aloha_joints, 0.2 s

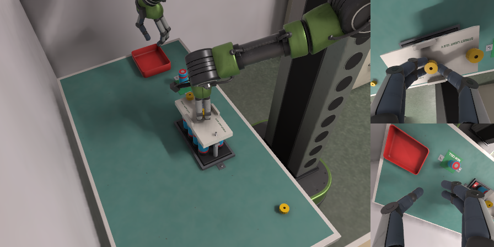R joints 1 -20 103 -36 -62 -115, 363 -285 904, 0 0 -100, -58 82 0, 35, tips 0 -26 145, 12 26 146, -12 26 146. L joints -23 -6 79 41 -76 81, 345 31 835, 0 1 -100, -36 -93 -1, 17, tips 0 17 145, 12 -17 146, -12 -17 146. Torso joints 829. Base. Camera 635 619 1557, -24 -60 -76, -90 43 -6
[-0.410, -0.099, 1.376, 0.713, -1.325, 1.415, 0.14, 0.000, 0.017, 0.145, 0.012, -0.017, 0.146, -0.012, -0.017, 0.146, 0.025, -0.352, 1.803, -0.625, -1.079, -2.012, 0.28, 0.000, -0.026, 0.145, 0.012, 0.026, 0.146, -0.012, 0.026, 0.146, 0.829, 0.000, 0.000, 0.000]

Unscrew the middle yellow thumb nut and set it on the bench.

[-0.461, -0.212, 1.487, 0.657, -0.868, 2.009, 0.02, 0.000, 0.010, 0.142, 0.012, -0.010, 0.144, -0.012, -0.013, 0.145, 0.024, -0.352, 1.803, -0.626, -1.079, -2.011, 0.28, 0.000, -0.027, 0.145, 0.012, 0.026, 0.146, -0.012, 0.026, 0.146, 0.829, 0.000, 0.000, 0.000]
